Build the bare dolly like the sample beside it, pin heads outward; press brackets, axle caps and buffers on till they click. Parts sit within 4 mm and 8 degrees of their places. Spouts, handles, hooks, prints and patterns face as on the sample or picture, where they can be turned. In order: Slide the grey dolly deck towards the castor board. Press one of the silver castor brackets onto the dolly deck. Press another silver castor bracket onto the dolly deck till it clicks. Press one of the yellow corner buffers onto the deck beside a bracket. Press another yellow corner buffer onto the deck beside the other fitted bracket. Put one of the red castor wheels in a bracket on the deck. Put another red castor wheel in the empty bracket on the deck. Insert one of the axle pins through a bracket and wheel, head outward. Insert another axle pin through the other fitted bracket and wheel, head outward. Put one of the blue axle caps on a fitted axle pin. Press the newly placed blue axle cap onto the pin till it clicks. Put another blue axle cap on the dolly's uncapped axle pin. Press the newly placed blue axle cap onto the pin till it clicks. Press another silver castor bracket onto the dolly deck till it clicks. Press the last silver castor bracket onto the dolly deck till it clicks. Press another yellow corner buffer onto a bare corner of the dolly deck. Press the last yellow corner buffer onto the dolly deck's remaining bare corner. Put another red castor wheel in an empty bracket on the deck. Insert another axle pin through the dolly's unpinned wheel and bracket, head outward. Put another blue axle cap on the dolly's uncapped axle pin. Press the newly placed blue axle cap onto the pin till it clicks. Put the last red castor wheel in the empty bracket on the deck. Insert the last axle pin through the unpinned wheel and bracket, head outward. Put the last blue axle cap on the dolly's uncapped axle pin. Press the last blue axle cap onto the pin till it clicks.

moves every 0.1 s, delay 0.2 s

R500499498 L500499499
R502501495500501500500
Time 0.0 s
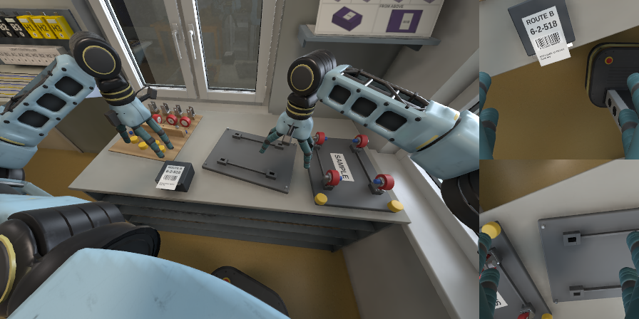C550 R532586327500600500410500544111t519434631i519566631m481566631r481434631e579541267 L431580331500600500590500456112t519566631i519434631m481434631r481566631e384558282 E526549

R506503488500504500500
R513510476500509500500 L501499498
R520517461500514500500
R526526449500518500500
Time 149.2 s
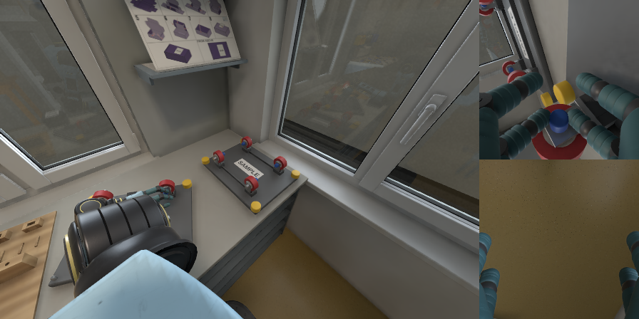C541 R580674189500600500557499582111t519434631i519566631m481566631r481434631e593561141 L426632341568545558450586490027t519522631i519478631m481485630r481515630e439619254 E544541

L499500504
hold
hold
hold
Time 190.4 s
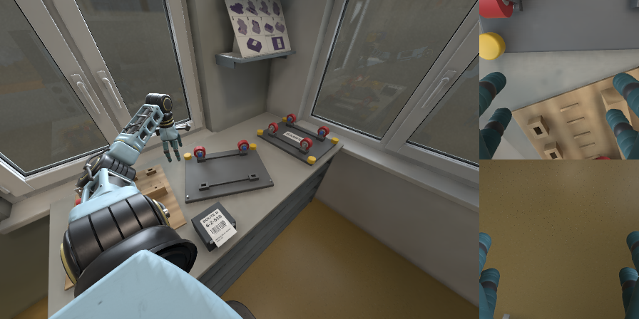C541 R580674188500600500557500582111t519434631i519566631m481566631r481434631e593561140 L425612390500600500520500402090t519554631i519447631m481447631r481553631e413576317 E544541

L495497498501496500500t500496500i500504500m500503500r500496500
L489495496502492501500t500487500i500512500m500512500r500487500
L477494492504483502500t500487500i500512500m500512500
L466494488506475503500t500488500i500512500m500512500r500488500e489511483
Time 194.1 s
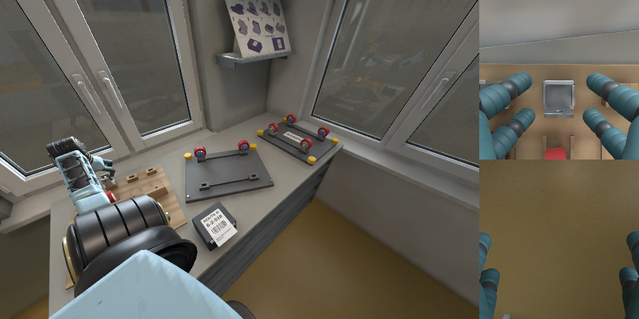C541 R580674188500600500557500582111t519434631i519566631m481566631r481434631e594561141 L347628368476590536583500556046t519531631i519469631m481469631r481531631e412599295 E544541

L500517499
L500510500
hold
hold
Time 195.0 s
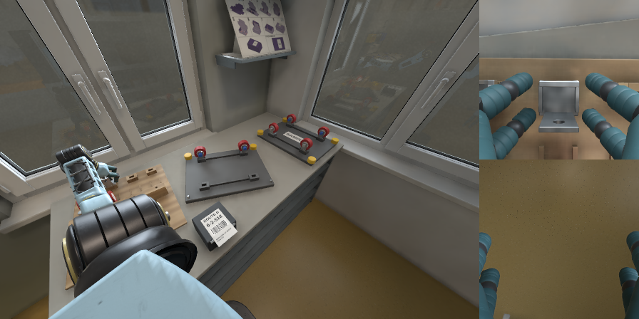C541 R580674188500600500557500582111t519434631i519566631m481566631r481434631e594561141 L347637368477591534583500556041t519528631i519471631m481472631r481529631e413600295 E544541

L500500500t500495499i500508498m500510498r500491498
L500499500m500509498
L500494500t500495499i500508498m500509498r500491498
L501488500t500494498i500509497m500509497r500490497
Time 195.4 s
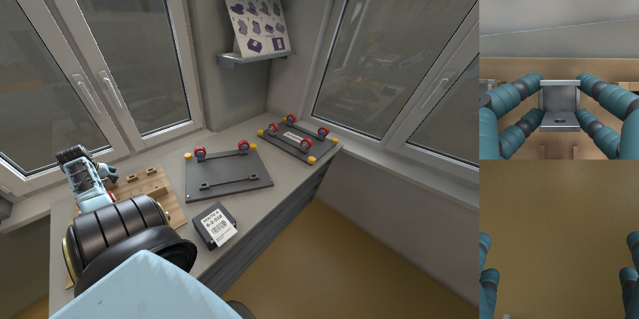C541 R580674189500600500557500582111t519434631i519566631m481566631r481434631e594561141 L347637368477591534583500556026t519521631i519479630m481479630r481522630e413600295 E544541

L505477500t500493498i500511497m500511497r500489497e496497498
L512468500500501500500t500492498i500512497m500512497r500488497
L526464501500502500500t500492497i500513496m500513496r500487496
L541467502500503500500t500491497i500515495m500514495r500486495
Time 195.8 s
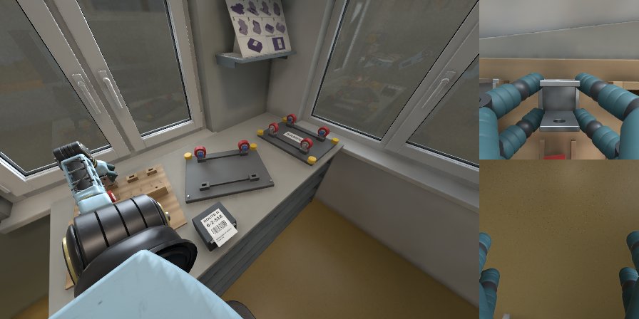C541 R580674188501600500557500582111t519434631i519566631m481566631r481434631e594561140 L348632368477591534583500556025t519520630i519480630m481480631r481520630e413599295 E544541

L558473504500504500500t500490497i500516494m500516494r500485495
L568480508500504499500i500517493m500517493r500483494
L574486513499505499500t500489496i500518493m500518493r500482493e518517499
L576490517499505499500t500488496i500519493m500519493r500481493e517513503
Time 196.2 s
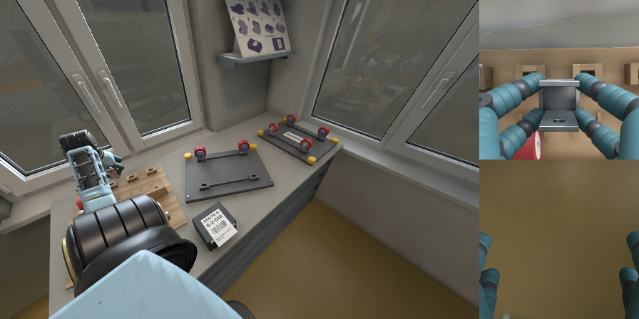C541 R580674188500600500557500582111t519434631i519566631m481566631r481434631e594561141 L363622369477591535585500553024t519520630i519480630m481480631r481520630e415603293 E544541

L576492521499506499500t500487495i500520492m500520492r500480492e516509507
L575493524500505499500t500486495i500522491m500521491r500478491e517506512
L574495526500505499500m500523491r500477491e517503516
L574496527500505499500e518502519
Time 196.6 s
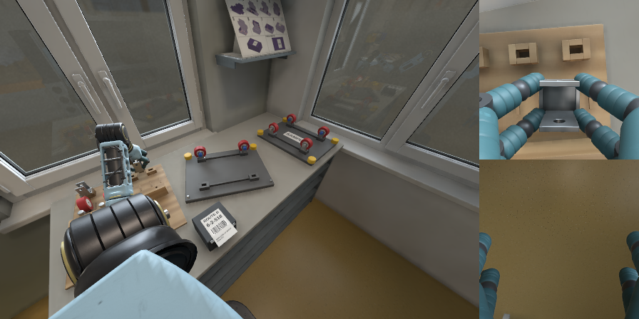C541 R580674188500600500557500582111t519434631i519566631m481566631r481434631e594561140 L390618375479591536588501548023t519520630i519480630m481480630r481520630e421608294 E544541

L575496526500505498500e519500521
L576496524500505498500e520499521
L577497520501505499500
L577497516501504499500m500522491r500479491
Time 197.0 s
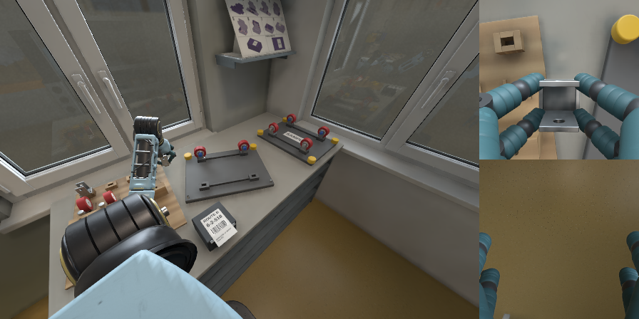C541 R580674188500600500557500582111t519434631i519566631m481566631r481434631e594561140 L416617385482591536590501543023t519520630i519480630m481480631r481520630e427608300 E544541

L578498511501504499500t500487495m500521491
L579498506500504499500i500521491
L580499501501504499500e529500514
L580500496500504499500
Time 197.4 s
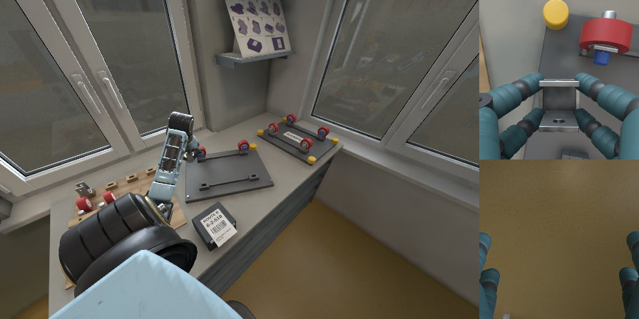C541 R580674188500600500557500582111t519434631i519566631m481566631r481434631e594561140 L446617391484591537592501538023t519520630i519480630m481480631r481520630e438608309 E544541

L578500491501504499500
L577501486500505499500
L576502481501505499500
L576503477500505499500e536503500
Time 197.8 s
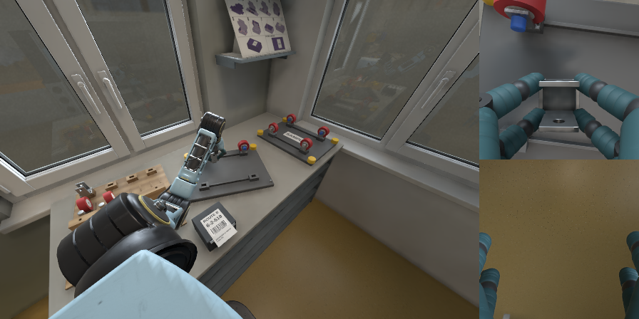C541 R580674188500600500557500582111t519434631i519566631m481566631r481434631e593561140 L470617389485591538594501535023t519520630i519480630m481480631r481520630e446608312 E544541

L574504473500505499500e536503498
L572506470500505499500e535503495
L565510468501505499500e532505490
L556514469500504499500e527506488
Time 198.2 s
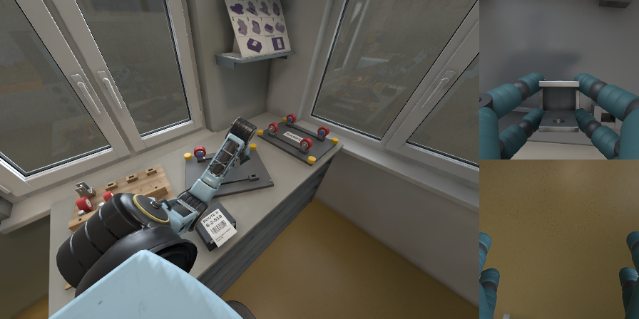C541 R580674188500600500557500582111t519434631i519566631m481566631r481434631e593561140 L497619381487591539596501529023t519520630i519480630m481480631r481520630e459609312 E544541

L539514475500503499500
L524512482
L511507490
Li500522491m500522491r500478491
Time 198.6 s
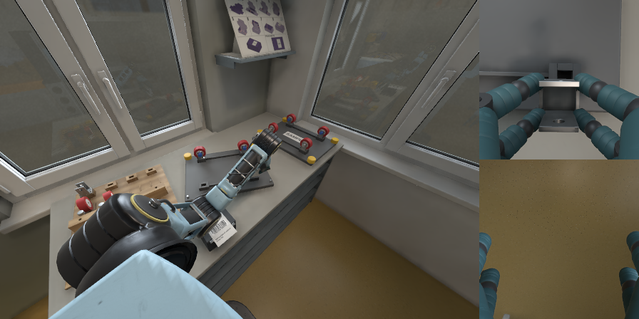C541 R580674188500600500557500582111t519434631i519566631m481566631r481434631e593561140 L515624372489591540597500525023t519520630i519480630m481480631r481520630e469611309 E544541

hold
hold
L499499500500501500500
hold
L498499502
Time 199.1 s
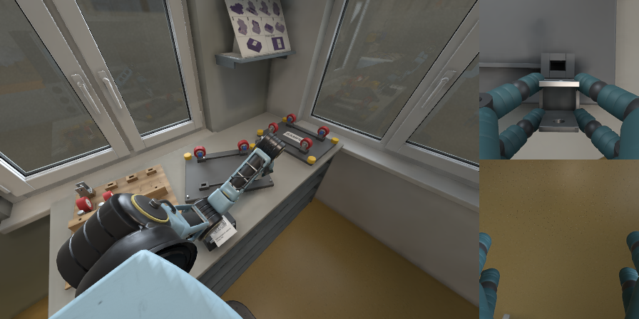C541 R580674188500600500557500582111t519434631i519566631m481566631r481434631e593561140 L517625370490591540597500525023t519520630i519480630m481480631r481520630e470612307 E544541

L497500507499500500500
L495501514
L492502521498500500500
L492503522
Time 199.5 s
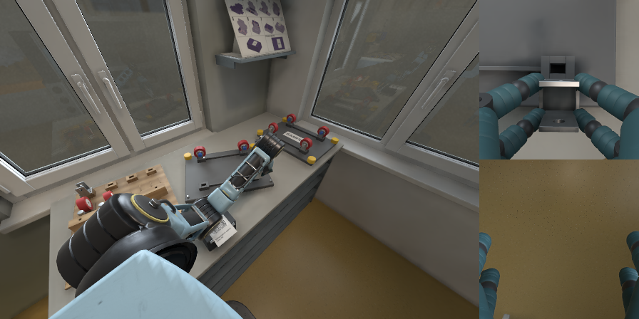C541 R580674188500600500557500582111t519434631i519566631m481566631r481434631e593561140 L517626372490591539597500524023t519520630i519480630m481480631r481520630e470611308 E544541

L494504517498501500500
L496506509
L498508503
L499512500
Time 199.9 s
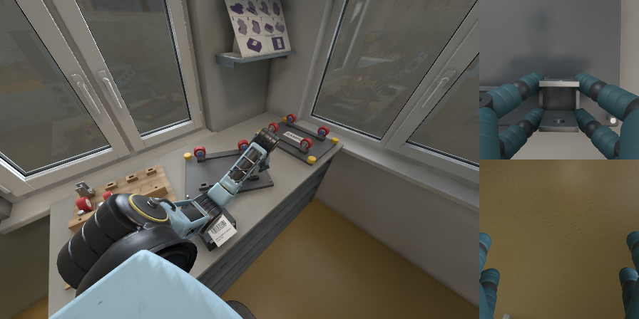C541 R580674188500600500557500582111t519434631i519566631m481566631r481434631e593561140 L515627378490592537597501523023t519520630i519480630m481480631r481520630e470610310 E544541

L499514499
L499515500
L499515500
L499513501
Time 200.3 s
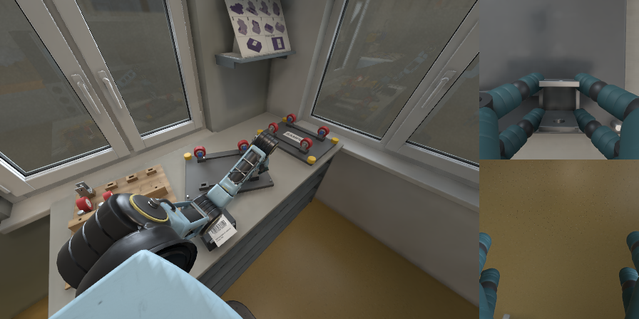C541 R580674188500600500557500582111t519434631i519566631m481566631r481434631e593561140 L515632379490592537597501523023t519520630i519480630m481480631r481520630e470610309 E544541

L499513501
L499514502
Lt500486495i500523490m500523490r500477490
Lt500485495i500524490m500524490r500476490
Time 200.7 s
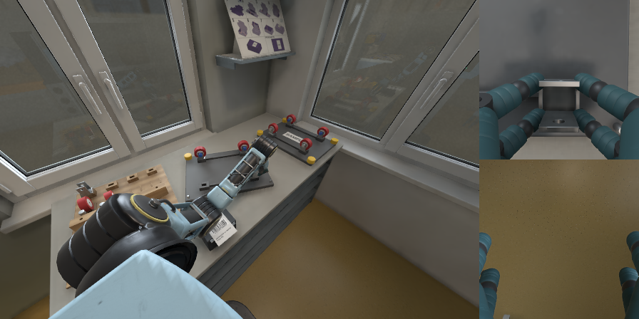C541 R580674189500600501557499582111t519434631i519566631m481566631r481434631e593561142 L515634380490592538597501523023t519520630i519480630m481480630r481520630e470611310 E544541

Lt500484494i500525489m500525489
L499509501m500526489r500475489
L499504501e496500501
L499499500500500500500
L499496500
L499495500
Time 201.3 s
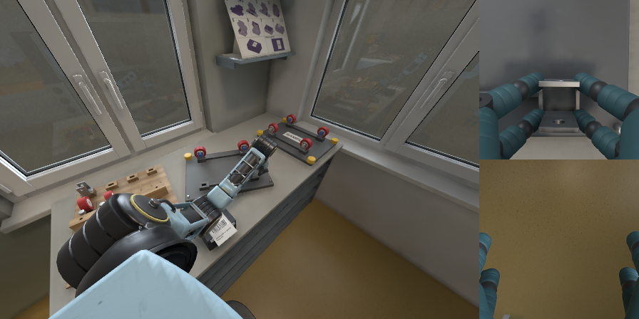C541 R580674189500600501557499582111t519434631i519566631m481566631r481434631e593561141 L515634380490592537597501523023t519519630i519480630m481480630r481520630e469611310 E544541

hold
hold
hold
L499498500t500492498i500513496m500514496r500487496
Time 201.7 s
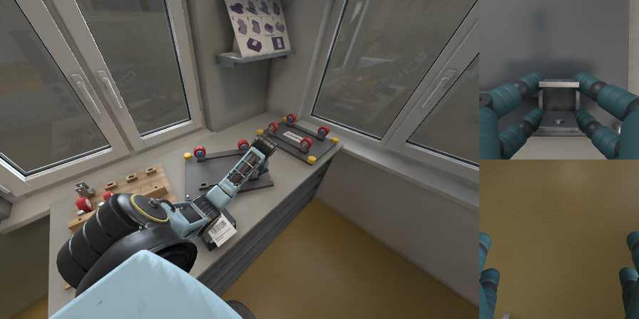C541 R580674188500600500557500582111t519434631i519566631m481566631r481434631e593561140 L515633379490592537597501523023t519519630i519480630m481480630r481520630e469611309 E544541

L499500500t500499500i500499500m500499500r500499500
Lt500502500i500498500m500498500r500502500
L499498500t500504500i500496500m500496500r500504500
L499493500t500509500i500492500m500491500r500509500
L499486500t500509500i500491500m500491500r500509500
L497477501i500494500r500506500
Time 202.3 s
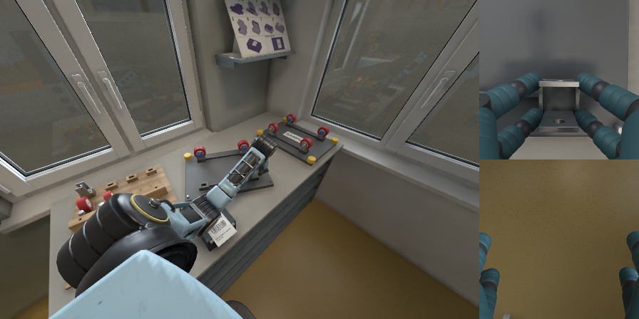C541 R580674188500600500557500582111t519434631i519566631m481566631r481434631e593561140 L515633379490592538597501523029t519522630i519478630m481478631r481522630e469611309 E544541

L492469503501499501500t500502500m500497500
L481466508503498502500t500501501r500501501
L468467514506497502500
L452475520508496503500e472496509
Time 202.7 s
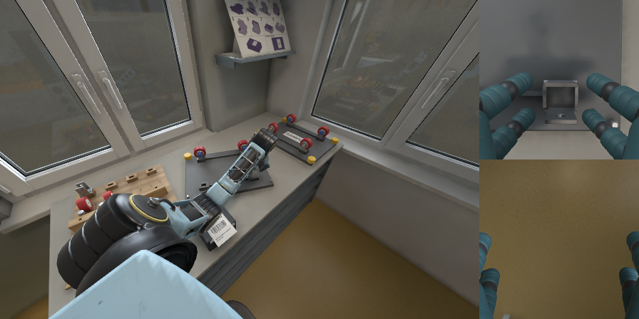C541 R580674188500600500557500582111t519434631i519566631m481566631r481434631e593561140 L514626380490592538597501523045t519531630i519470631m481469631r481530630e469609311 E544541

L441483525509496503500e463498506
L434489527509496503500e459499502
L430493527508496503500e459500499
L428495525507496502500e460499496
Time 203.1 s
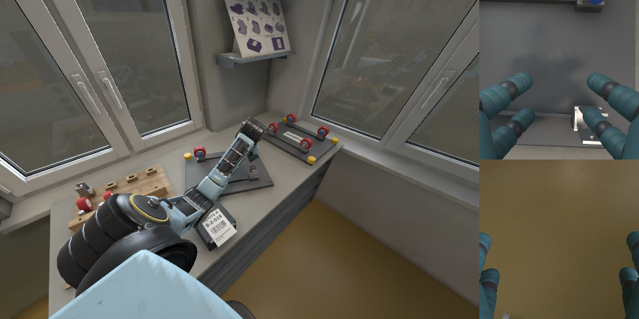C541 R580674188500600500557500582111t519434631i519566631m481566631r481434631e593561140 L499617386486588545596501528045t519531631i519470631m481469631r481531631e461608314 E544541

L427496523506496502500e461498494
L426497519505496501500
L425498515504497501500
L424498510503497501500
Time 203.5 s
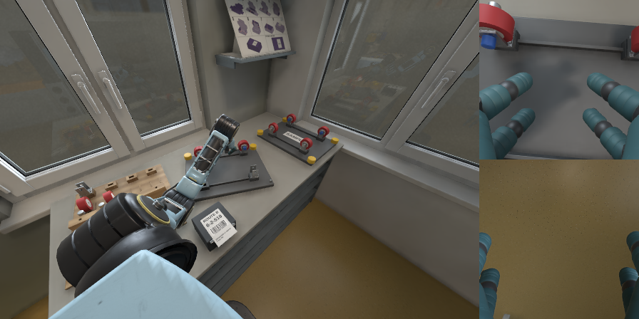C541 R580674188500600500557500582111t519434631i519566631m481566631r481434631e593561140 L471614397481583552595501533045t519531631i519470631m481469631r481531631e444608312 E544541

L423499505503497501500
L423499500503497501500e470500482
L423500494502497501500
L423500488501497501500
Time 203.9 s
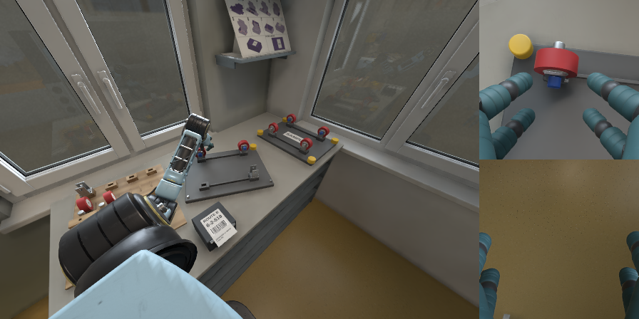C541 R580674188500600500557500582111t519434631i519566631m481566631r481434631e593561140 L444614400479581555593500536045t519531631i519470631m481469631r481531631e433608307 E544541

L424500483501496501500
L425501477501496500500e482502476
L427501472e483502475
L429502467500497500500e484502475
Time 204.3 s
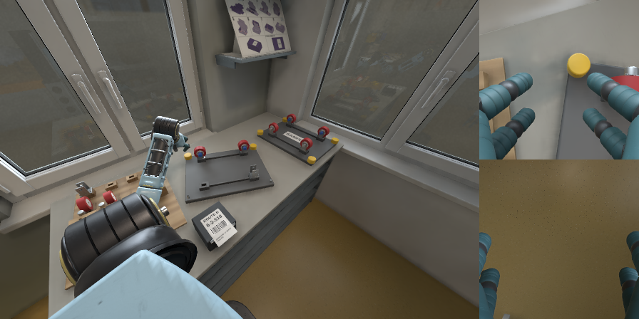C541 R580674188500600500557500582111t519434631i519566631m481566631r481434631e594561140 L417613396477580556592499539045t519531631i519470631m481469631r481531631e426608299 E544541

L431503463499496500500e486502476
L433503460498495499500e488501477
L435504458498495499500e488499478
L436505457497495499500
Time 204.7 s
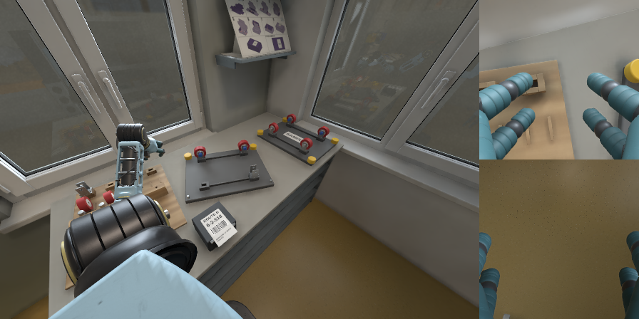C541 R580674188500600500557500582111t519434631i519566631m481566631r481434631e594561140 L395614387477580555591498541045t519531631i519470631m481469631r481531631e422609292 E544541

L436506457496495498500
L435507459494495498500
L433508462494495497500
L431510467492494497500e476477500
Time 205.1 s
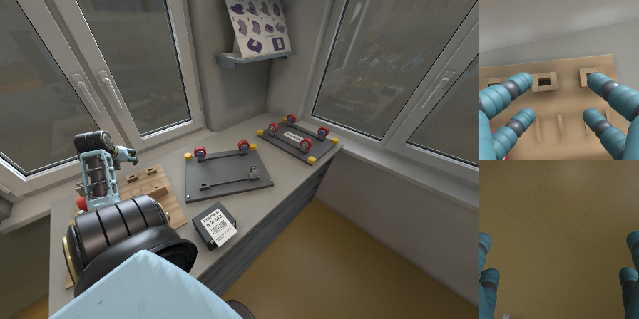C541 R580674188500600500557500582111t519434631i519566631m481566631r481434631e594561141 L372615372475582552589497546045t519531631i519470631m481469631r481531631e417608286 E544541

L431512472492494497500e473470505
L434515479491494497500
L441518484492495497500
L456517490493496498500
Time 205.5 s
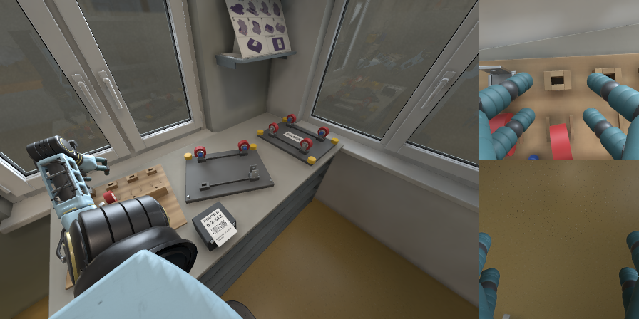C541 R580674189500600500557499582111t519434631i519566631m481566631r481434631e594561141 L348618360476587544586498551045t519531631i519470631m481469631r481531631e409600286 E544541

L471514493495497499500
L486509496
hold
L499502498
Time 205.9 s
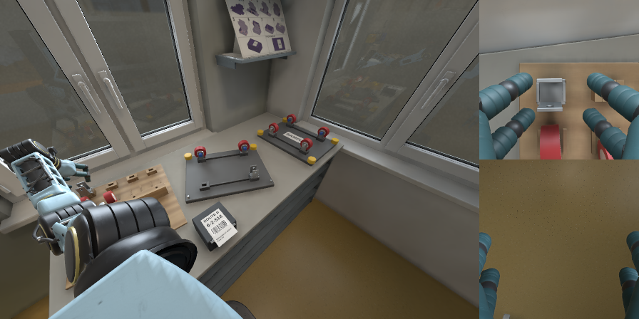C541 R580674188500600500557499582111t519434631i519566631m481566631r481434631e594561141 L331623356478591536583499555045t519531631i519470631m481469631r481531631e403588291 E544541

hold
hold
hold
hold
L501506500
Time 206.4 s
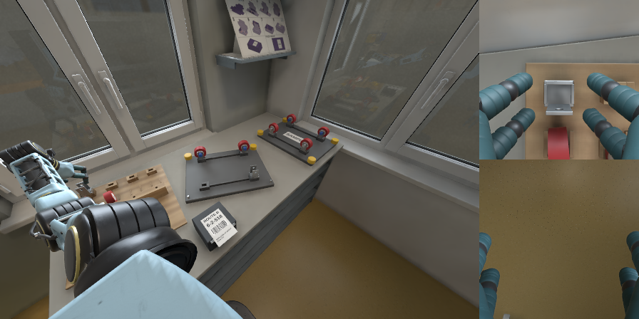C541 R580674188500600500557499582111t519434631i519566631m481566631r481434631e594561141 L329625356477591535583500556045t519531631i519470631m481469631r481531631e402587292 E544541

L501514499
L501524499
L501529499
L501525500
L501517500500500501500
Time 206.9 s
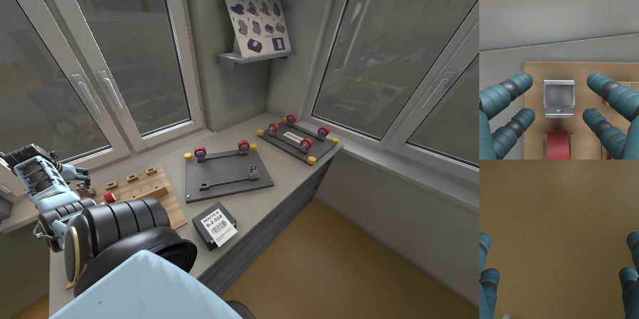C541 R580674188500600500557499582111t519434631i519566631m481566631r481434631e594561141 L329629355477591534583500556045t519531631i519470631m481469631r481531631e403588292 E544541

hold
hold
hold
L500500499t500494500i500505501m500505501r500494500
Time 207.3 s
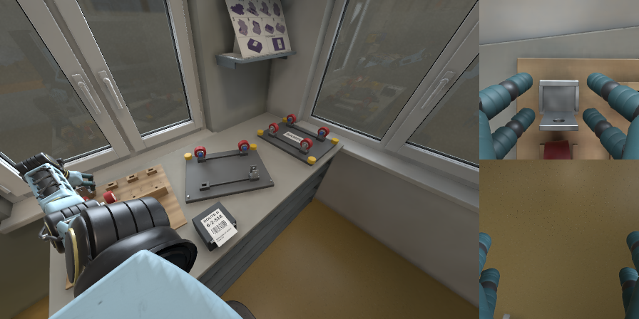C541 R580674188500600500557499582111t519434631i519566631m481566631r481434631e594561141 L329636355477591534583500556045t519531631i519470631m481469631r481531631e404590292 E544541

L500501499t500495500i500503501m500503501r500497500
Lt500493498i500511498m500511498r500488497
L501501500t500495500i500504500m500505500r500495500
L501500500t500496500i500505500m500505500r500495500
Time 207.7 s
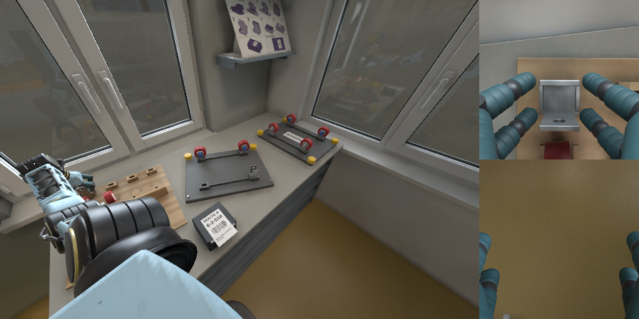C541 R580674188500600500557499582111t519434631i519566631m481566631r481434631e594561141 L329637355476591534583500556035t519526631i519474631m481474631r481526631e404590292 E544541

L500498500t500497501i500503501m500504501r500497501
L500494500t500498499i500503499m500504499r500496499
L501488500t500489496i500517494m500518494r500483494
L505479500t500482493i500527488m500527488r500473488
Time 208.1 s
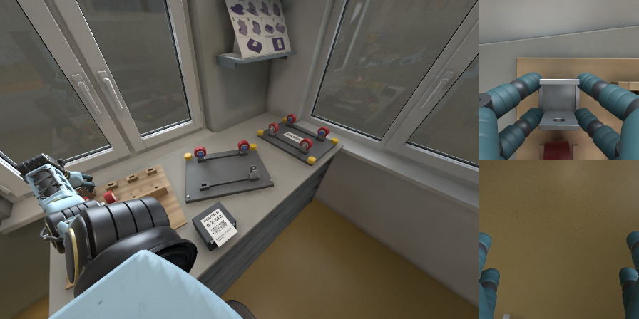C541 R580674188500600500557499582111t519434631i519566631m481566631r481434631e594561141 L329637355476591534583500556027t519522631i519478631m481478631r481522631e404590292 E544541

L511471499500500500500t500485495i500524490m500524490r500476490
L526468499500502499500t500489497i500518493m500518493r500482493
L541468499500503499500t500488496i500520492m500520492r500481492
L557472499499505499500t500487495i500522491m500522491r500479491
